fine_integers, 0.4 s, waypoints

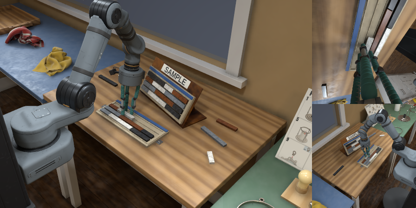R 491 50 36, -18 -1 -98, -49 -87 10, 29. Base. Camera -255 -853 875, 59 57 -57, 70 -71 1
49141,4993,3647,29724,-7894,-2679,2902,0,0,0

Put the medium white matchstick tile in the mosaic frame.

49230,5018,3525,29737,-7892,-2665,1909,0,-1,0
